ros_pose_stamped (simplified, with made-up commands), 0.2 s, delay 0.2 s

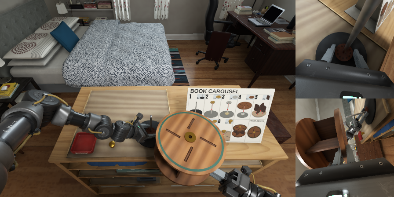R 331 -170 195, 45 89 1, 1 1 -100, 12. L 543 49 39, 47 -60 -64, -79 -62 0, 57. Camera 130 10 734, 68 9 -73, 13 -99 0
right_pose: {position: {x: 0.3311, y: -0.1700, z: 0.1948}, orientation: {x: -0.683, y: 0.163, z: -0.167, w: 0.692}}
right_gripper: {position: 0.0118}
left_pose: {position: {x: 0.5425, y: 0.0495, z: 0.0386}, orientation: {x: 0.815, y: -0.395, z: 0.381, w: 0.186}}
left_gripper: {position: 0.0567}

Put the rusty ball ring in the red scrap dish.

right_pose: {position: {x: 0.3308, y: -0.1696, z: 0.1968}, orientation: {x: -0.675, y: 0.161, z: -0.169, w: 0.700}}
right_gripper: {position: 0.0000}
left_pose: {position: {x: 0.5421, y: 0.0498, z: 0.0410}, orientation: {x: 0.815, y: -0.396, z: 0.380, w: 0.185}}
left_gripper: {position: 0.0452}
